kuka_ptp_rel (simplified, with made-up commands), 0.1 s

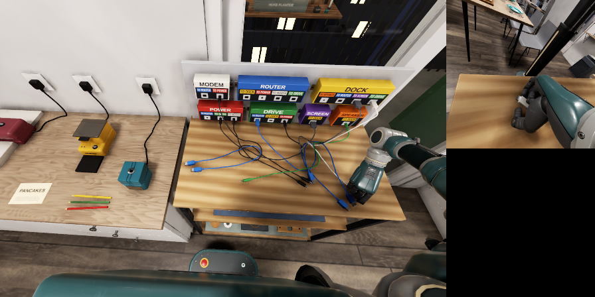R joints 56 60 -87 53 99 -97 -152, 368 -499 -1, -12 -17 -98, -83 55 0, 16, tips 18 25 107, 17 69 108, 6 44 74, -10 40 66, -21 39 60. Torso joints 757. Base. Head 3 57. Camera 123 -2 665, 54 3 -84, 5 -100 0

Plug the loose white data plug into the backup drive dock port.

PTP_REL {A1 0.24, A2 -0.72, A3 -0.06, A4 -1.09, A5 -0.41, A6 -0.35, A7 -0.30}
GRIP(15.7)
